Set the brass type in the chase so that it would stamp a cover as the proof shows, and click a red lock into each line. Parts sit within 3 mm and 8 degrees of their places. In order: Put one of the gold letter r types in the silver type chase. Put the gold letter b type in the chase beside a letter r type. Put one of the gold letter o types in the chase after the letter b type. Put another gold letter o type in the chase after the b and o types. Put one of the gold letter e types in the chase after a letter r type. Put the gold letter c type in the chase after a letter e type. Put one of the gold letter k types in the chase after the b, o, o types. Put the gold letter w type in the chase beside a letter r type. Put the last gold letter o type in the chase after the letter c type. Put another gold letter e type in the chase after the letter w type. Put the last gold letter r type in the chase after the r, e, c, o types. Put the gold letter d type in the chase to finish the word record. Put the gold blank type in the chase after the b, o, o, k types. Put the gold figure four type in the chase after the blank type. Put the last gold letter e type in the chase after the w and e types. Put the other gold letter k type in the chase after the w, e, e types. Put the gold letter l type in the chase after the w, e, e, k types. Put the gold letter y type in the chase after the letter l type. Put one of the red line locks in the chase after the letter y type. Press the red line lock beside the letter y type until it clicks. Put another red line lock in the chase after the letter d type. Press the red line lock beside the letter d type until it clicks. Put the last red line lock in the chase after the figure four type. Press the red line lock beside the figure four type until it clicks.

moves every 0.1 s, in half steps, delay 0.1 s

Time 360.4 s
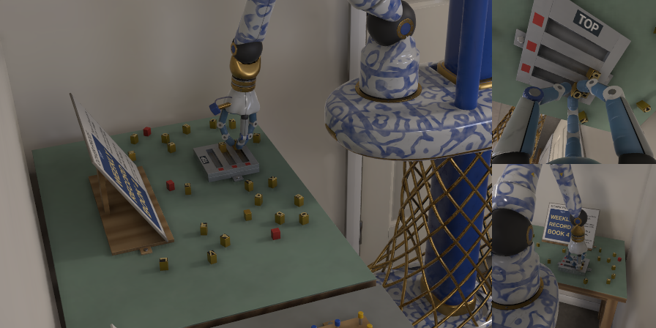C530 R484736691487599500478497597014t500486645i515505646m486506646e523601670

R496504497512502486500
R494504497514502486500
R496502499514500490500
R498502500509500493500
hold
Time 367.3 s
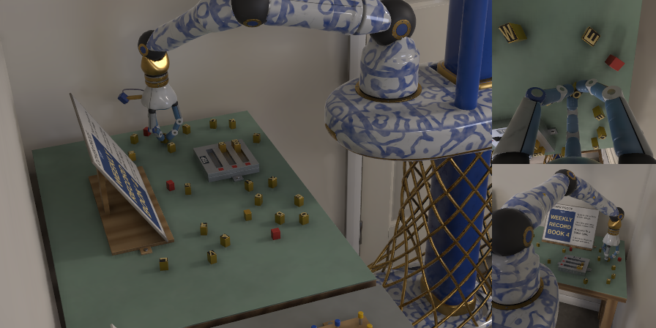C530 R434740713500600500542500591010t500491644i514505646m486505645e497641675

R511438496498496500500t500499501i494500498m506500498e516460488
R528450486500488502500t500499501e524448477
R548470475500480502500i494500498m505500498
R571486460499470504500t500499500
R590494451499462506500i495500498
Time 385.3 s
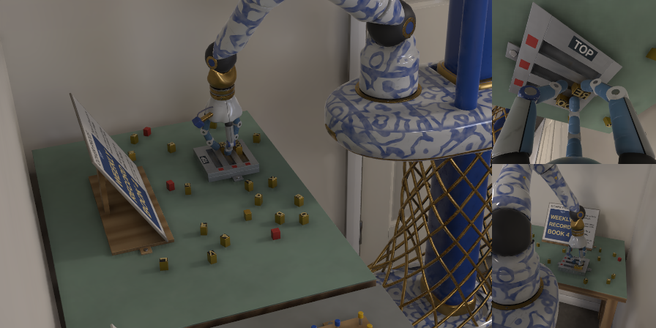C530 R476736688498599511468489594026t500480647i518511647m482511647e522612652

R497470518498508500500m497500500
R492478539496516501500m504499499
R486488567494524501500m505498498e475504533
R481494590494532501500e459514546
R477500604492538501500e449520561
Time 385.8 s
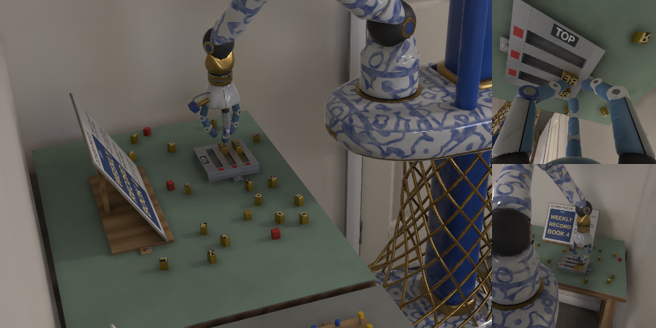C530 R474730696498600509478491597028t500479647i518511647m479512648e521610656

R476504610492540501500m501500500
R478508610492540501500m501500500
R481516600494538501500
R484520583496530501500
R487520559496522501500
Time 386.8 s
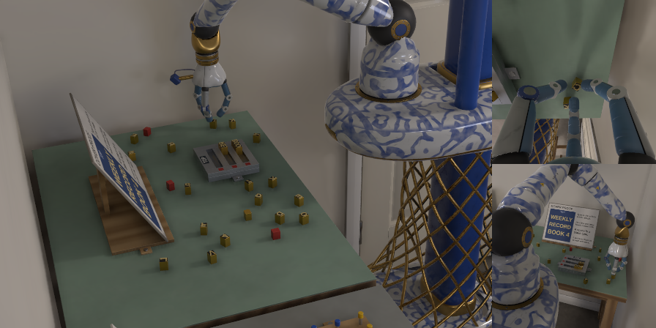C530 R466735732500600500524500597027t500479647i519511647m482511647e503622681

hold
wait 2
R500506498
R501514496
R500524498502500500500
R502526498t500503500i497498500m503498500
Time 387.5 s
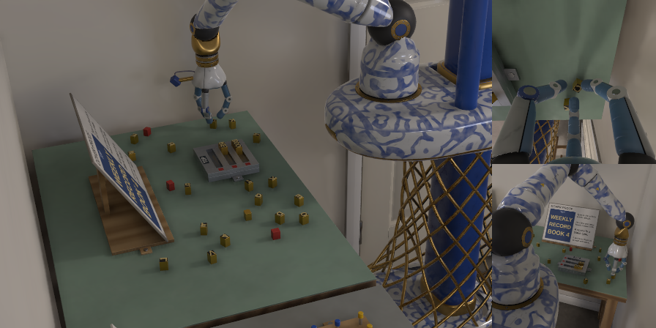C530 R466737731500600500524500597027t500479647i519511647m482511647e502623681

R500520498t500505500i495497500m504497500
R500510500t500505500m505497500
Rt500505500i495497500m505497500
Rt500501500i497499499m502499499
Rt500503498i493497496m506497496
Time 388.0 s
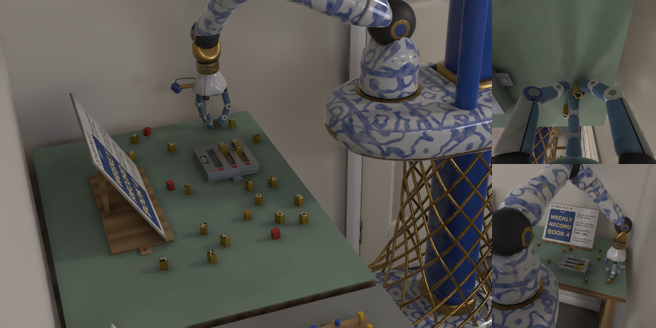C530 R466741731500600500524500597017t500484647i515508647m485508647e502625681

Rt500506497i489495494m510495494
Rt500507496i488494493m512495494
Rm511496495
Rt500502499i489497495
R500496500t500499500i490498496m510498496
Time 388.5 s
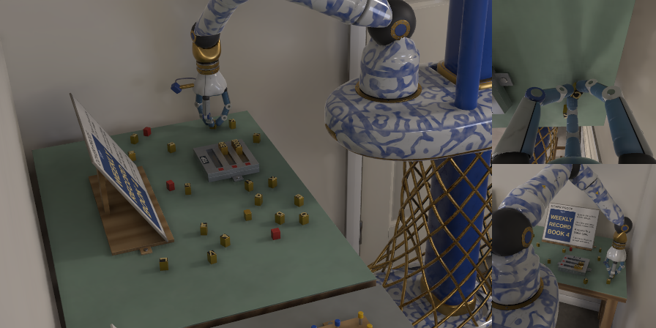C530 R466741731500600500524500597010t500491643i514504645m486504645e502625681

R500484500t500498501i492499497m509499497
R500468498i493500497m507500497
R501450494t500498501i493500498m507500498e516474484
R504440488500496498500i494500498m506501498e522470477
R507450469501488496500t500498501i494500498e525470467
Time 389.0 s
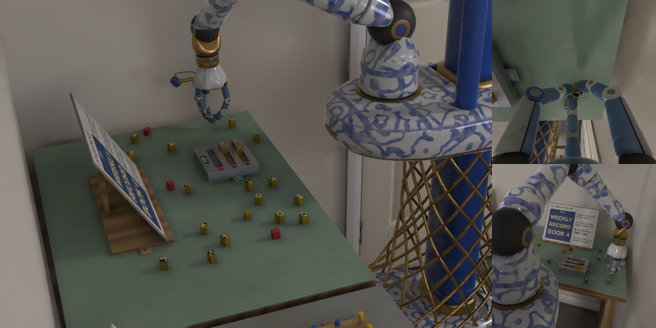C530 R466735731500600500524500597011t500489644i514505646m485504646e504621679

R510470443501480492500i494500498
R515486413504472488500m505500498
R520496394504466486500m505500498
R521500384502462484500i495500498
R519504384500460484500
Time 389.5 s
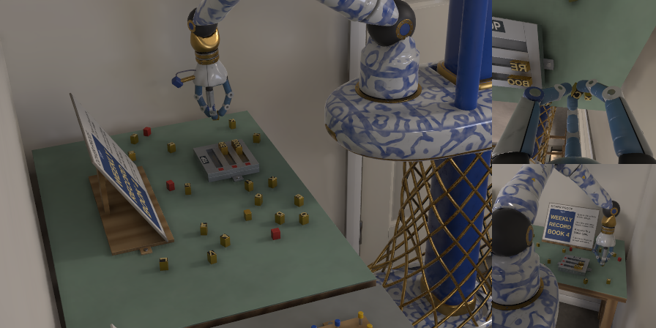C530 R470727711508600504500496600013t500487645i514505646m485506646e514614663

R518510391500464486500e528508435
R518514404500468486500
R512514429499476490500
R507512453499484492500
R504506474499492496500
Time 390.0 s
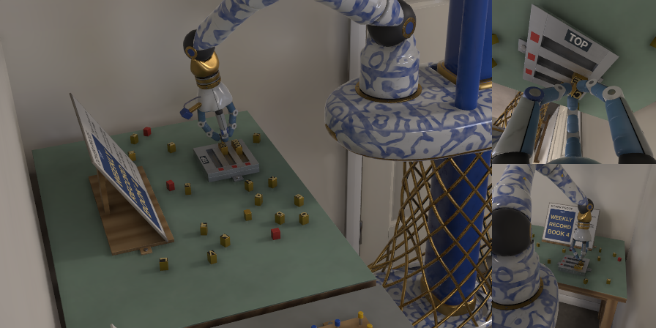C530 R475730688517598508473496596013t500487645i514506646m485506646e519616651

R502502488
hold
hold
hold
hold
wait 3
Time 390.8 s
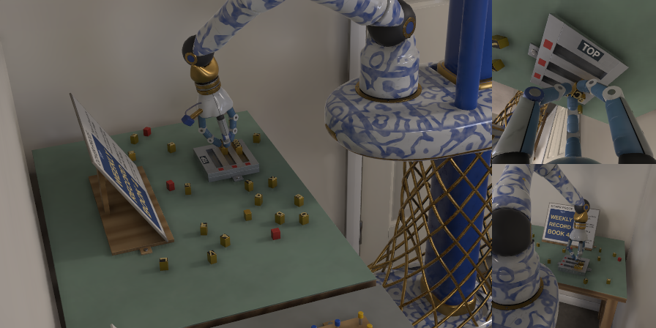C530 R476731684518598508470498595013t500487645i514506646m485506646e519617650

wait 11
R502508500500502500500
R502514500498504500500
R500518500
R498516500
R500512500
R498508500
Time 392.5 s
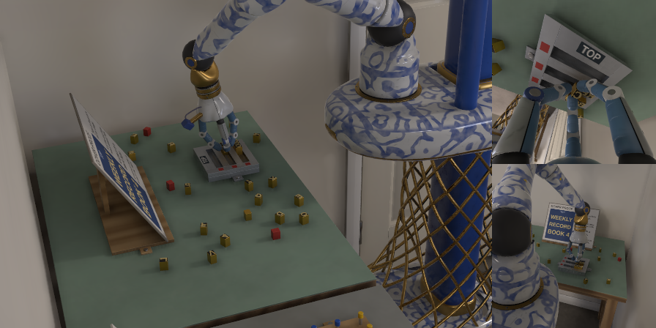C530 R476734684518598507471498596013t500487645i514506646m485506646e518619650

R496506499502500502500
R496504499503500507500
R502504500502500516500
R508506499500498526500
R508506501502498527500
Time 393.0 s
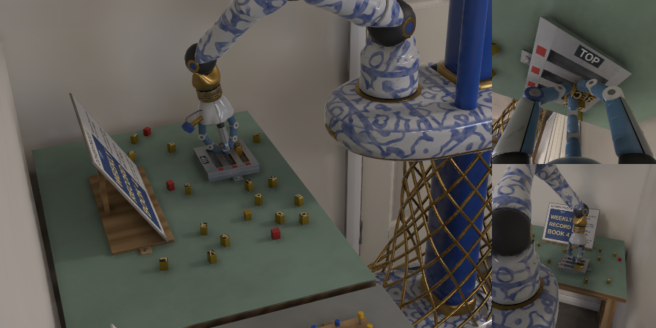C530 R475736684513599508472496596013t500487645i514506646m485506646e518618650

R508502501503498521500
R504500501502500512500
hold
R500500500502500500500
hold
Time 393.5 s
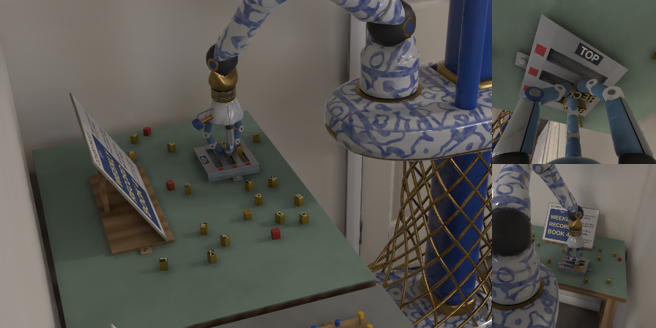C530 R476737685498600509472490595013t500487645i514506646m485506646e522612651

hold
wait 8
Rt500499500
Rt500498501i497501499m503501499
Rt500495501i501503500m500503500
Rt500493502i503504501m498504501
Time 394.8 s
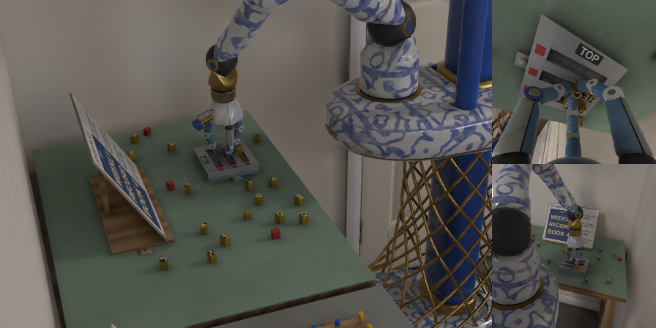C530 R476737685498599510472490595015t500486645i515506646m485506646e523612650

Rt500494501i503504500m497504500
Rm497503501
Rm497503501
Rm497502501
hold
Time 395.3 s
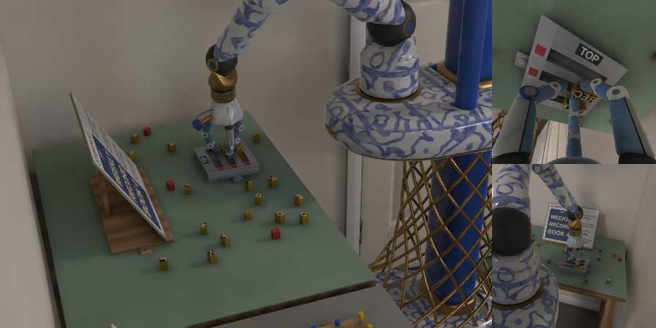C530 R476737685498599510472490595024t500479647i518510646m484510646e523612650

Rm496502501
hold
R502498500
R502492500
R502484500t500498500i502501500m494502501
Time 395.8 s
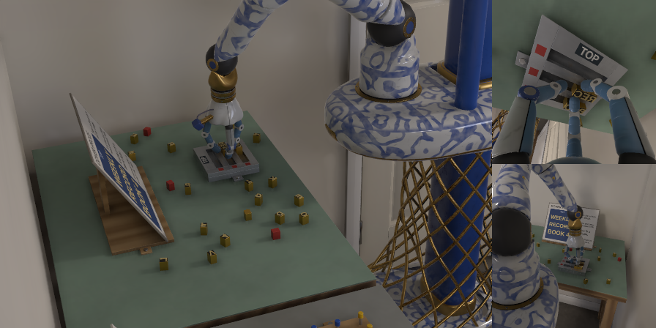C530 R476736685498599510472490595026t500479647i518511646m482511646e523612650

R500474500500498500500m494502501
R502468498500492500500t500498500m497501500
R507474493498474498500m501499500
R512484488499454494500
R515494482499432492500e512480514
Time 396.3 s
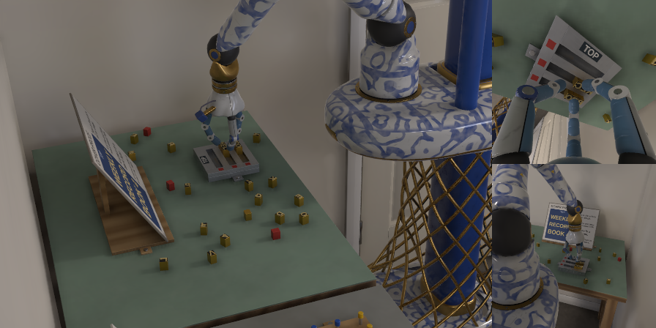C530 R477730684497600509459490591031t500477647i520512646m478512647e527608651

R520498477499418492500
R522498475499410492500
R524498475499406492500
R522500473499406492500
R522500473499406492500
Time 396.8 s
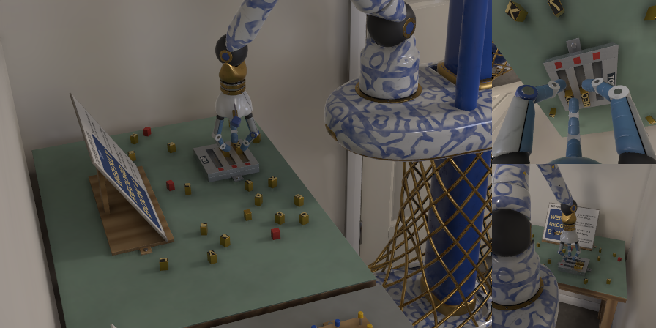C530 R484730677498600507404496528030t500477647i520512646m480511647e530600659

R522500475499406492500
R524498475499408494500
R524498475497408493500
R524500473497406493500
R522500475499406494500e504490517
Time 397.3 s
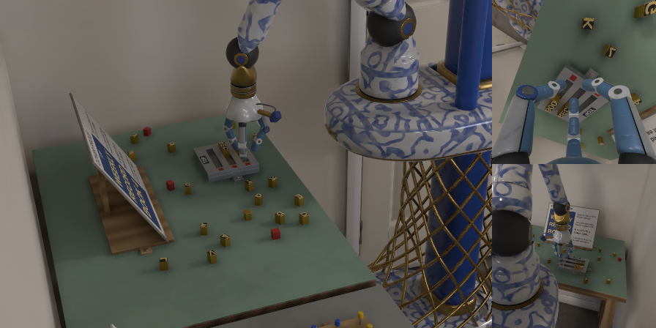C530 R490730670499600505416501446030t500477647i520512646m480511647e531596666

R522500473499406496500e504490513
R524500473499408496500
R524500475499408496500
R522498475499406496500
R522498475499406496500
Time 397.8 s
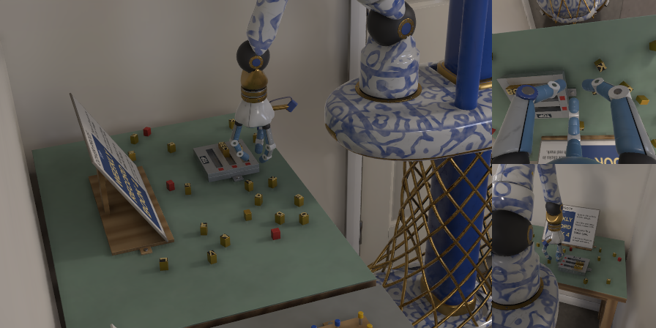C530 R496730664499600503477503403030t500477647i520512646m480511647e532594669

R522502475498408498500
R524506475498408498500
R522514475498414498500
R519520479498424498500
R515522484498444500500
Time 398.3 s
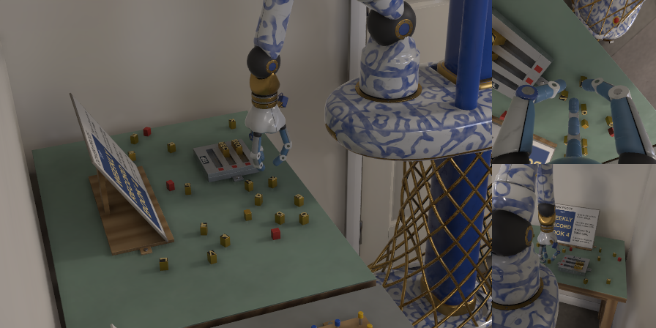C530 R502732657500600501556501417030t500477647i520512646m480511647e531593673

R510516489498464500500
R505510495498480500500
R500504498498490500500
hold
hold
